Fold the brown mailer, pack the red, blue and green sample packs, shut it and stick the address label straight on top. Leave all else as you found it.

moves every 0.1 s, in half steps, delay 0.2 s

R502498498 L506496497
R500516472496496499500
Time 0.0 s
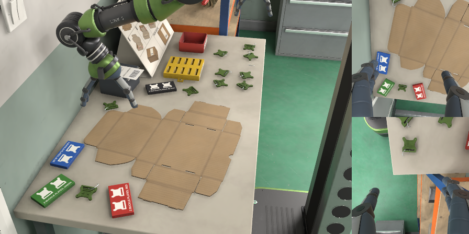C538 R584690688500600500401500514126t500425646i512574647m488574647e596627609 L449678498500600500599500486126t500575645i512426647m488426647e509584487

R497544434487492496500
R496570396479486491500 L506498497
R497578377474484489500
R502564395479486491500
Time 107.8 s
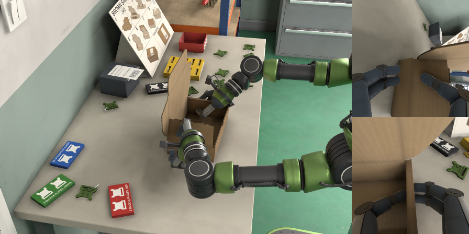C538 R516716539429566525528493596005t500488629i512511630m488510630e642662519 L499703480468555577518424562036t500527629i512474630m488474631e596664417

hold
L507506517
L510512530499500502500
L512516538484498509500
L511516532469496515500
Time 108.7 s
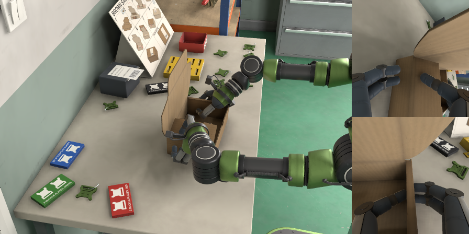C538 R516716539429566525528493596005t500488629i512511630m488510630e642662519 L500705486462564566522437574036t500527629i512474630m488474631e599663416

L502524508445496527500
L502526506445496525500
L502524506445498525500
L502524508446500523500t500499500
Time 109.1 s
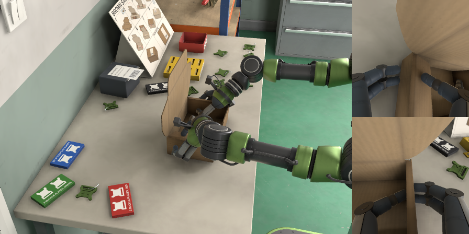C538 R516716539429566525528493596005t500488629i512511630m488510630e642662519 L501709487450575543527467590037t500528630i512474630m488474631e603663414

L503526512446500523500
L504526514448500520500
L503520512461500515500t500498500
hold
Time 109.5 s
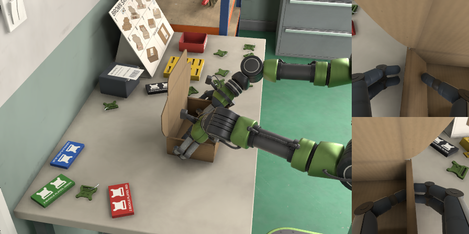C538 R516716539429566525528493596005t500488629i512511630m488510630e642662519 L501713488439577518529500596037t500528630i512474630m488474631e602663414

hold
Lt500499499
hold
hold
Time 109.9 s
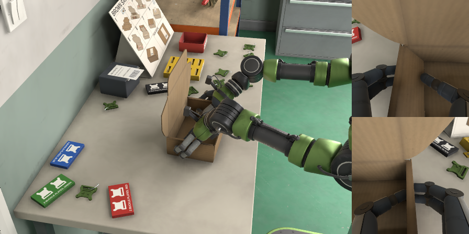C538 R516716539429566525528493596005t500488629i512511630m488510630e642662519 L501715489435576508528514595036t500527629i512474630m488474631e600663415

L499500498501500502500i500508500m500509500
L499502496501500504500t500500501i500512500m500512500
L498502494503500503500i500502500m500512499
Lt500496499i500501499m500500499
L499502498504500499500t500488495i500504497m500502497
L499500498t500483491i500509495m500506495
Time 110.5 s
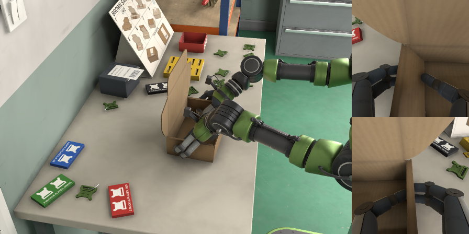C538 R516716539429566526528493596005t500488629i512511630m488510630e642662519 L501715488434575508528514595031t500528630i512479631m488482632e600663414

L499500496504500499500t500485491i500510495m500509495
L499498496504500499500t500489495i500512495m500512495
Lt500492498i500512496
hold
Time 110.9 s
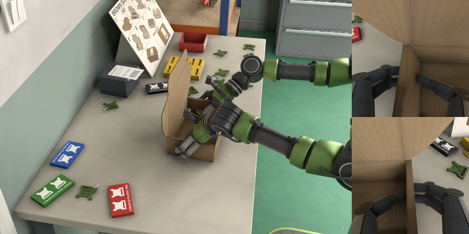C538 R516716539429566525528493596005t500488629i512511630m488510630e642662519 L501716488435575510528512595018t500517625i512481629m488483629e601663414

Lt500490496i500511496m500510496
Lt500489495i500511495m500511495
hold
hold
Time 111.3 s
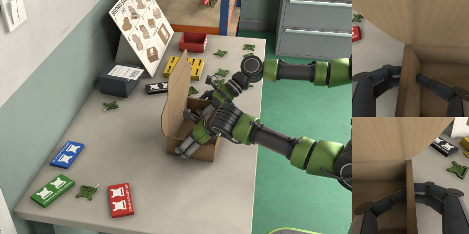C538 R516716539429566525528493596005t500488629i512511630m488510630e642662519 L501715488435575511528510595016t500518626i512483630m488485630e601663414

L500500500508500498500
L500500500515500496500
L501500498524500496500t500490496i500512494m500511494
L501500498526500495500
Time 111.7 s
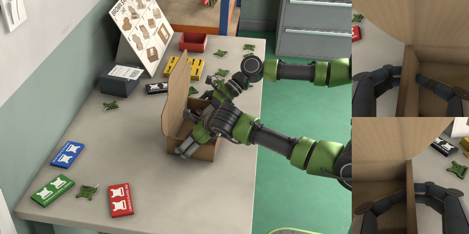C538 R516716539429566525528493596005t500488629i512511630m488510630e642662519 L501715488435575512529510595014t500516626i512484629m488486630e601663414

L502500499526500495500
L500500500524500496500t500491496i500510496m500512495
L501500502517500495500t500491496
Li500509496m500512495
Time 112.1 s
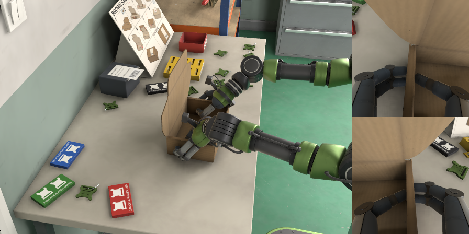C538 R516716539429566525528493596005t500488629i512511630m488510630e642662519 L501716487437575522529496596010t500514626i512487628m488487629e603663413

Lt500491495m500512495
Lt500492496
Lt500492496i500509496m500513495
hold
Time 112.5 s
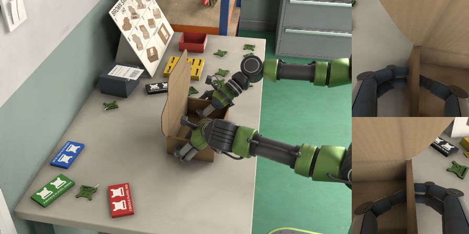C538 R516716539429566525528493596005t500488629i512511630m488510630e642662519 L500715487439574527529489595006t500512626i512490628m488488629e603663413

L503500503497500503500t500494497i500507497m500510496
L503502503486500510500t500496498i500505497m500508497
L502504501480500520500t500497499i500504498
L502508501477500529500t500498499m500506498
L502510501484500531500t500499500i500503498
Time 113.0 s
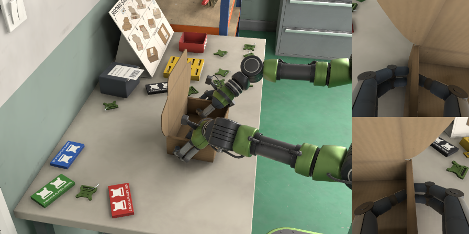C538 R516716539429566525528493596005t500488629i512512630m488510630e642662519 L500715487437573524529494596005t500512627i512490629m488489629e604663413

L502516501491500527500
L502518501500500523500t500499500i500503498m500504499
L502522499503500518500m500503500
L504524499503500518500t500498498i500502499
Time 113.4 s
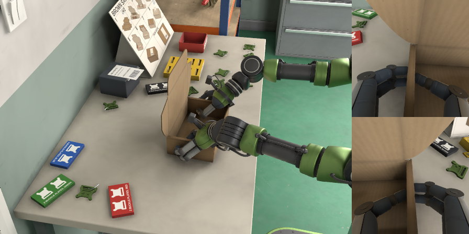C538 R516716540429566526528493596005t500488629i512512630m488510630e642662519 L500715487425564518529506596006t500513628i512489629m488490629e605663411

L504526499
Lt500496498i500503499m500504499
L504528501504502515500m500503499
L505524503504504514500
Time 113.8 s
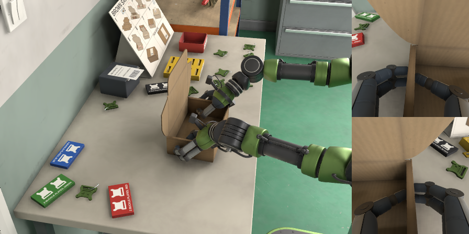C538 R516716540429566526528493596005t500488629i512511630m488510630e642662519 L500715487424562517528507596006t500513628i512489629m488491629e605663411

L505520503504502505500
L505518503503500497500t500496498
L505514503505500496500
L503508503501502502500
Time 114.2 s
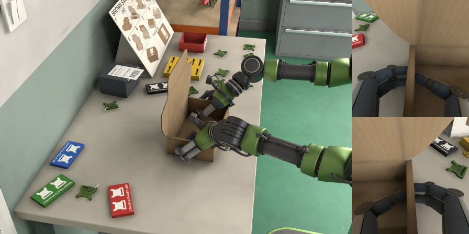C538 R516716540429566526528493596005t500488629i512511630m488510630e642662519 L500716486425564517528508596005t500513628i512490629m488492629e605663411

L502508501501500504500
hold
L502508501
hold
hold
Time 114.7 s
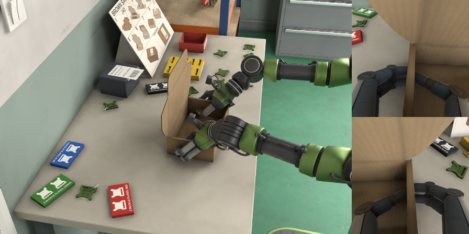C538 R516716539429566526528493596005t500489629i512512630m488510630e642662519 L500716487427566517529507596005t500513628i512490629m488491629e605663411

R499504498498500501500t500503498i500497498m500497499 L502500501503500495500t500498499i500502499
R499498498493502498500t500501500i500499500m500499500 L502490501503500487500t500499500i500501500m500501500
R499490498490502494500t500499500i500501500m500501500 L501482502505500480500t500501500i500499500m500499500
R501484498490502492500t500498500i500502500m500502500 L501476502504500478500t500502500i500498500m500498500
R501480498489502491500t500496500i500503500m500503500 L502480501504500482500t500504500i500497500m500497500
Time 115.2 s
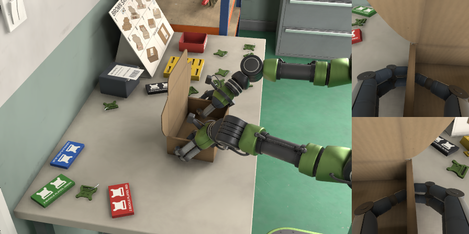C538 R516716539430568525528494596006t500488629i512512630m488511630e642662519 L500716487429568518529505596006t500513628i512489630m488490630e605663411

R504480499489502489500t500495500i500504500m500504500 Lt500505500i500496500m500497499
Rt500493500i500507500m500508499 Lt500505500i500493500m500491499
Rt500494500i500505500 Lt500504501m500493500
R502498499m500504500 Li500496501
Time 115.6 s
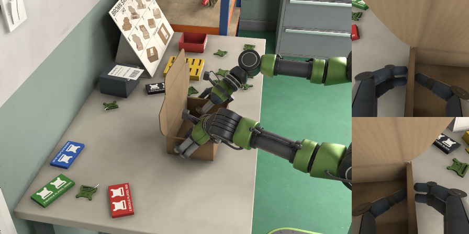C538 R516714539435573521529499596013t500484629i512515630m488514631e640662519 L500713487436575519529500596013t500517628i512486630m488487630e603663413

L500500500t500502501i500498501
hold
Li500499500
Lt500503503i500497502m500497503
Lt500514512i500486511m500486512
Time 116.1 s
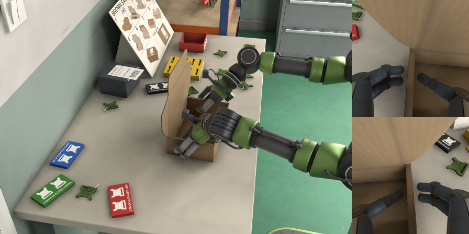C538 R517713539436574520529500596025t500479629i512520631m488520631e639663519 L500713487436575519529500596024t500521629i512480631m488480630e603663413

Lt500533517i500467517m500467517
Lt500544513i500459513m500460513
Lt500537504i500466505m500466505
Li500481500
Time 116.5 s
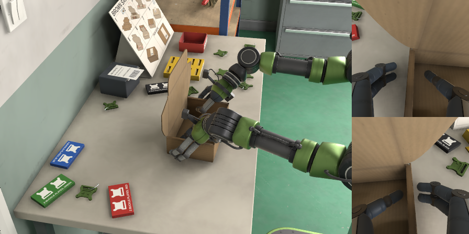C538 R517713539436574520529500596025t500479629i512520631m488520631e639663519 L500713487436575519529500596071t500545645i512457646m488457646e603663413

Lt500509498i500488498m500488498
hold
hold
Rt500498502i500502502m500502502
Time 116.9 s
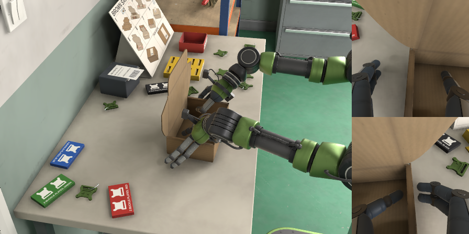C538 R517713539436574520529500596025t500479629i512520631m488520631e639663519 L500713487436575519529500596126t500575645i512427647m488428647e603663413

Rt500486512i500513511m500513511 Lm500499500
Rt500467518i500533517m500532517
Rt500456513i500541513m500541513
Rt500463504i500535505m500535505
hold
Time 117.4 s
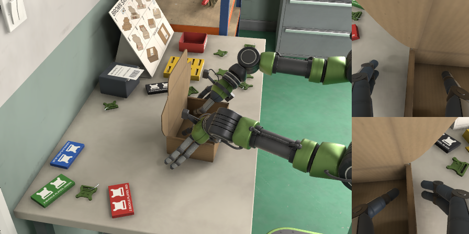C538 R517713539436574520529500596070t500455645i512543646m488543646e639663519 L500713487436575519529500596126t500575645i512426647m488426647e603663413

Rt500491498i500512498m500512498
hold
hold
R500460500494500487500t500509500i500491500m500491500 L501460498503500487500
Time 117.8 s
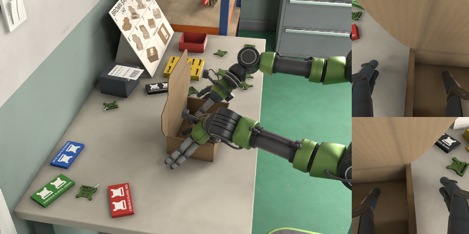C538 R517713539436574520529500596126t500427646i512570647m488570647e639663519 L500713487436575519529500596126t500575645i512426647m488426647e603663413

R499422498489500474500t500512500i500488500m500488500 L500420494507502473500
R499390496484500463500t500512500i500489500m500489500 L496386486510500460500
R502390485484500457500t500511500i500489500m500490500 L497386472514498451500
R507412450487500458500t500511500i500489500m500489500 L493414438517492441500
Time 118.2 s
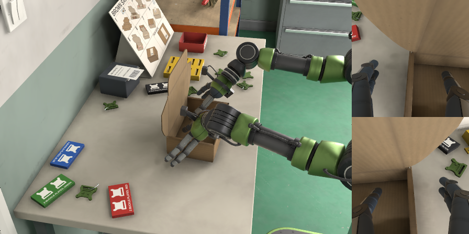C538 R517708539440578517529501596114t500433646i512565647m488565647e637663520 L500708487441578521530497595126t500575645i512426647m488426647e602663414

R513440411493500460500t500511500i500489500m500489500 L492452401521486434500
R517466379497502466500t500506500i500497500m500496500 L492486372524480429500
R516486369500502469500t500506500i500495500m500496500 L490504358526476429500
R512520385499502473500t500502500i500497500 L483512360525476431500
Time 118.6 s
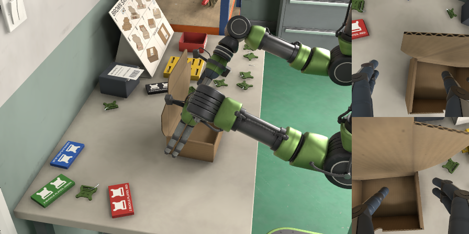C538 R518693532460591511529502596087t500447646i512552647m488552647e627664523 L500693479467590527523480595126t500575645i512426647m488426647e594663418

R506556409501500479500t500503500i500496500m500496500 L468516374523478438500
R498590449t500504500i500497500 L443514420515484457500
R494608477t500514499i500491500m500491500 L422512471508492475500
R493606498t500502500i500498500m500498500 L417508516
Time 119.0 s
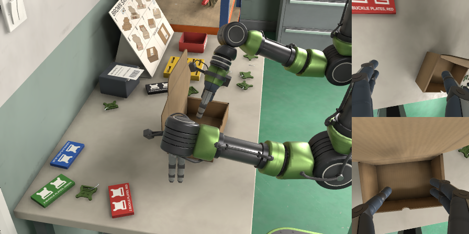C538 R520695513476596511530496595079t500452646i512548647m488548647e622663523 L497694457499592539498461592126t500575645i512426647m488426647e584663417

R497594503498500501500t500496500i500501500 L428506540
R499576504 L465502555
R502558501 L500500560
R504536499t500499500 L517498547
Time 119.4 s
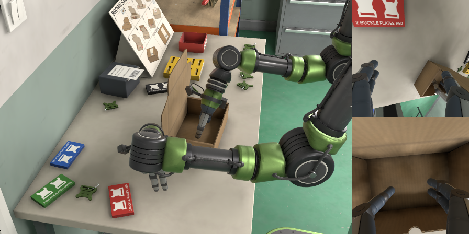C538 R518712510478597511530495595070t500457646i512544647m488544647e622663523 L485696455508590542491458590126t500575645i512426647m488426647e568659416

hold
R505534503t500497501
Rt500496501 L499502502
hold
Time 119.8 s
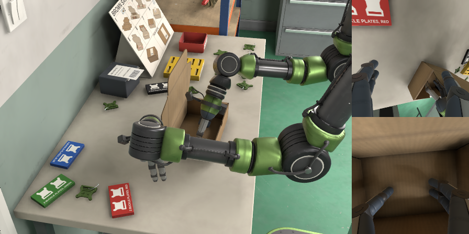C538 R518716510476597510530497595072t500456645i512545647m488546646e622663523 L485696463507590542491459591126t500575645i512426647m488426647e568659418

Rt500495501
hold
Rt500494501m500499502
L496500501
Rt500493501
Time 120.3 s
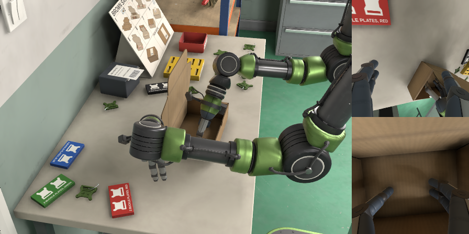C538 R518716510477597510530497595073t500456645i512545647m488546645e622663523 L485696463507590542491459591126t500575645i512426647m488426647e568659418

hold
Rt500492502m500499503
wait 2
Rt500491501
Rt500491500 L511502501
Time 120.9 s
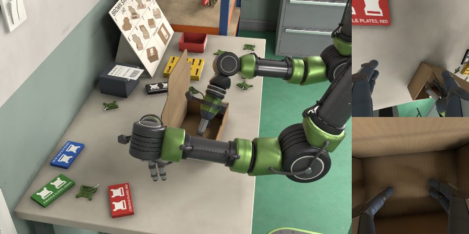C538 R518716510477597510530497595073t500455646i512545647m488545647e622663523 L485696463507590542491459591126t500575645i512426647m488426647e568659418

L533502499
Rt500491500 L554502500
Rt500491500m500501502 L566500499
Rt500490500 L569500508
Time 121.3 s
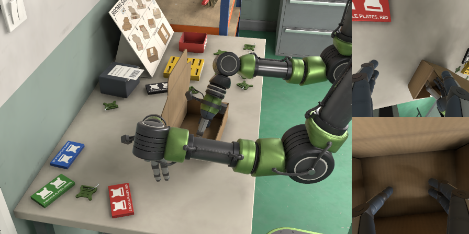C538 R518716510477597510530497595073t500455646i512545647m488545647e622663523 L488696463507590542491459591126t500575645i512426647m488426647e570659418

R504534501 L566502521
L558502538
Rt500489500 L548502553
Rm500502501 L534500563t500503499
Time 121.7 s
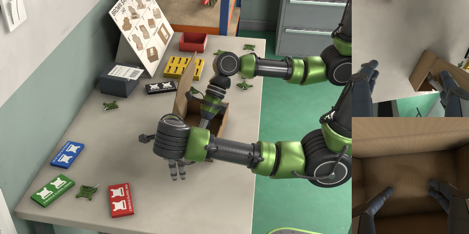C538 R518716510477597510530497595073t500455646i512545647m488545647e622663523 L499696464507590542490459591126t500573646i512426647m488426647e581662418

L517502570
L497502571t500503499
Rt500488499 L477502568
L464500559t500503499
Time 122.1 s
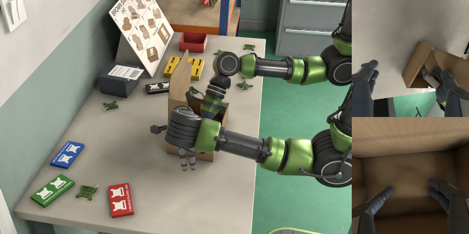C538 R518716510477597510530497595073t500455646i512545647m488545647e622663523 L505696476507590542491459591126t500574646i512426647m488426647e585663419

Rm500503501 L458502544
L458500530t500502499
Rt500489500 L466500520
Rm500504502 L485500506t500501499
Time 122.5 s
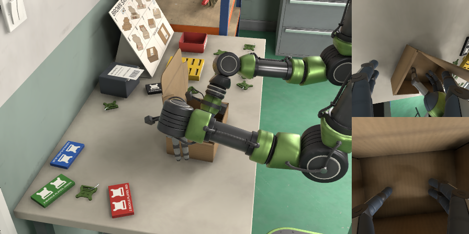C538 R518716510477597511530497595075t500453645i512545647m488544646e622663523 L500696484508590542491459591126t500576646i512426647m488426647e580662421

L512502491
Rt500490500 L532502466
L546502440
Rm500505502 L540500417
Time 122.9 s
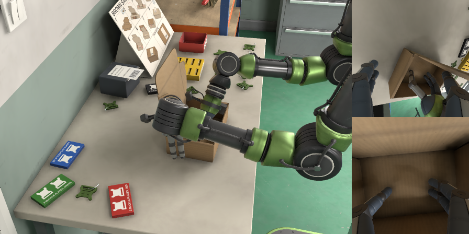C538 R518716510477597511530497595075t500453645i512545647m488544646e622663523 L499696484508590542491459591126t500576645i512426647m488426647e577661422

L525500400
L509500412t500499500
Rt500490501m500505502 L501502444
Rt500491501 Lt500499501
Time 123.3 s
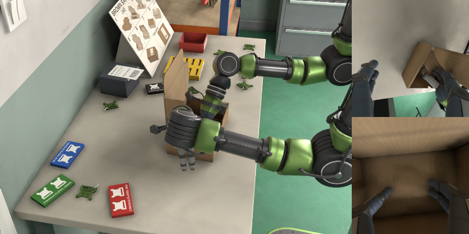C538 R518716510477597511530497595075t500453645i512545647m488545646e622663523 L505696471507590542491458590126t500577645i512426647m488426647e586663419

hold
Rm500505501
hold
Rm500506501
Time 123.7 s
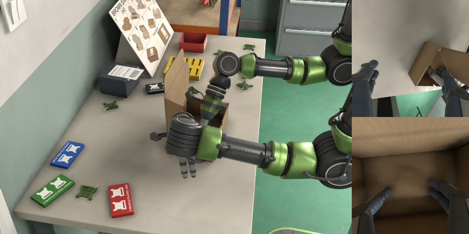C538 R518716510477597510530497595075t500453646i512545647m488545647e622663523 L505696466507590542491458590126t500576646i512426647m488426647e587663418

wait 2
L496504501
hold
Rt500491500
hold
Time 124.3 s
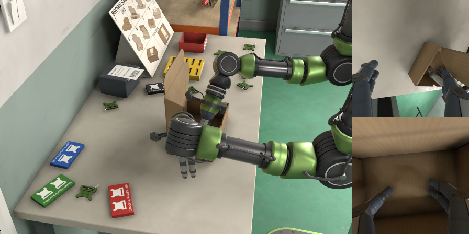C538 R518716510477597510530497595075t500453646i512545647m488545647e622663523 L505696466507590542491459591126t500575646i512426647m488426647e587663418

Rm500506501
hold
R504530501t500486499i500505500m500511501 Lt500495500i500504500m500504500
R504506501t500476498i500513500m500522500 Lt500488500i500512500m500512500
R504474501t500465495i500519500m500533497 Lt500489500i500512500m500511500
R506430500t500466492i500523500m500542493 Lt500490499i500511499m500510499
R509382502t500487498m500521495 Lt500490500i500511500m500510500
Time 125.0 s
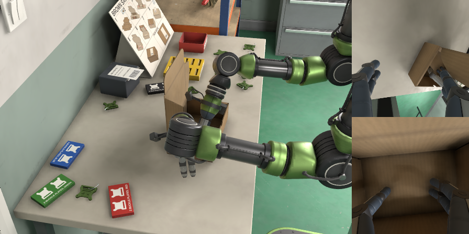C538 R518716509477597510530497595088t500444646i512550647m488547647e622663523 L505697466507590542491459591121t500570646i512432647m488432647e587663418

R523364515492504500500t500503503i500509499m500500501 Lt500489500i500512500m500511500
R535372536483510498500t500510505m500491504 L512496497t500489500i500511500m500512500
R545416575467518494500 L533490485t500491500i500505500m500504500
R553464612452526492500m500496502 L559482482497502505500t500496500i500504500m500504500
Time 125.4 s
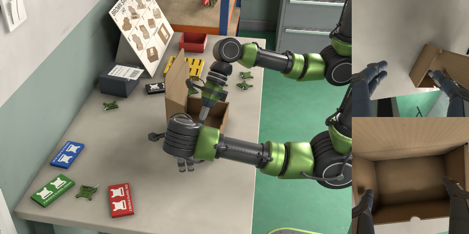C538 R519701510478597510530497595126t500417642i512573647m488582643e622664523 L504697466508590542491459591092t500556646i512447647m488446647e587663418

R562502637444530490500t500502501m500498501 L568472513484510519500t500499500i500502500
R565514646439532490500 L561464556470520535500t500494500i500507500m500507500
R559518648444530490500 L545462596461528546500t500499500i500501500m500501500
R549518648450526493500 L531466616457530547500t500493500i500505500m500505500
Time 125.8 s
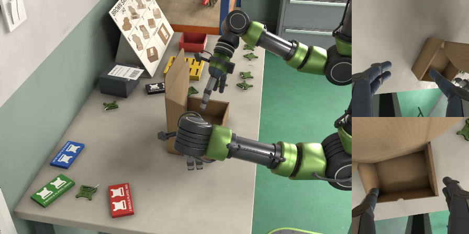C538 R529692528482597485544521587126t500425645i512574647m488575647e625664524 L513694465504592538496462593078t500548646i512454647m488453647e597664417

R530516647465518495500 L520478627461526540500t500501500i500498500m500499500
R512512644481510497500 L516492635469522529500
R491510635 L516504636474518519500
R471508624499502498500 L518516634478516512500
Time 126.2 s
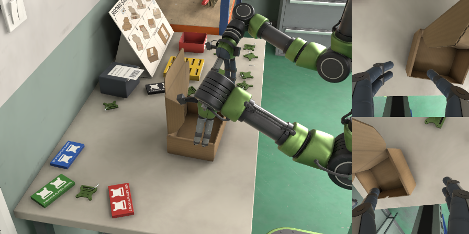C538 R536694549482591463556540572126t500425646i512574647m488575647e621663528 L517689481486597518516485598070t500543646i512457647m488456647e596664417

R445508596 L512540615484512509500
R425506566 L508570589487508506500
R413504532 L500598554493506504500
R415504507 L494612524
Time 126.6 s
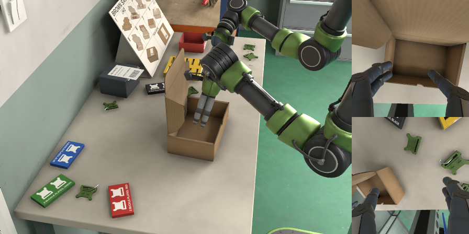C538 R532696571482590460558543570126t500425646i512574647m488575647e610660541 L519691503477597505526501597074t500546646i512455647m488455647e587662427

R436502472 L491608505
R461500448 L495596497
R484498450 L499576496
R496498470 L501560498
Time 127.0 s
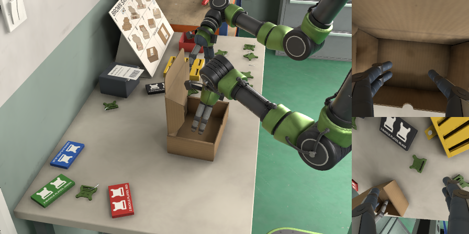C538 R518697574483590460558542570126t500425646i512574647m488575647e600656548 L518708511476597502528505596074t500546646i512455647m488455647e585662430

L501538498
Lt500503500
hold
Lt500504501m500502501
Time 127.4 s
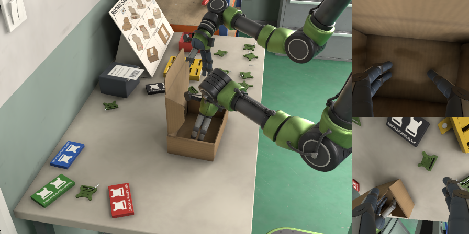C538 R516696568482590461558542570126t500425646i512574647m488575647e601657545 L518716511475597504529503596073t500544645i512455647m488454646e585662429

Lt500505501
hold
Lt500506502m500503502
Lt500507502
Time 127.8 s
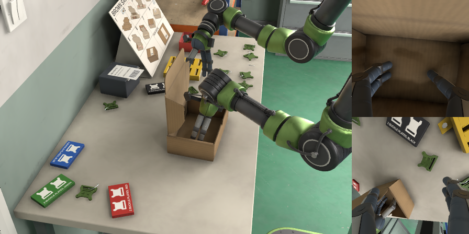C538 R516697568482590461558542570126t500425646i512574647m488575647e601657545 L518716511476597504529503596073t500544644i512455647m488453645e585662429

R494502502
Lt500508501m500503502
hold
Lt500508501
Lt500508501m500502503
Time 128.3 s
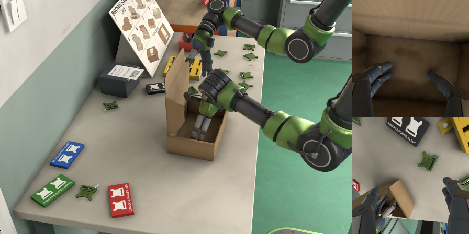C538 R516697568482590461558542570126t500425646i512574647m488575647e600657546 L518716511476597505529503596073t500544645i512455647m488454646e585662429

Lt500509501
hold
R510502497 Lm500502502
R533502491 Lt500510500
R551502482
